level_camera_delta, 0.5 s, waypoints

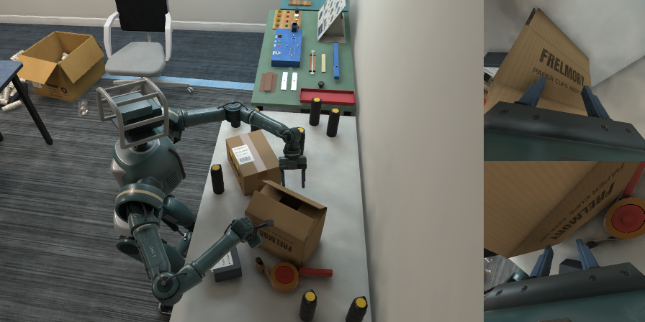R 6 1306 820, 23 87 44, 50 28 -82, 45. L 165 1278 1037, 3 81 -59, 100 -5 -1, 70. Base. Camera 1496, -3 73 68, 100 4 0

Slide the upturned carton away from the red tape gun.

R509499517 L497499492500502500500 B500500500
